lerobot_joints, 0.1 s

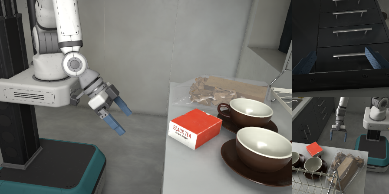R joints 53 28 132 103 33 -150, 441 -308 741, 67 0 -74, -1 100 -1, 110. Torso joints 336. Camera 560 -951 1121, -8 91 -41, 99 12 6
{"j1.pos": 53.0, "j2.pos": 28.1, "j3.pos": 131.7, "j4.pos": 102.7, "j5.pos": 33.3, "j6.pos": -150.3, "grip.pos": 100, "t1.pos": 336.1}

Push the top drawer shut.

{"done": true}
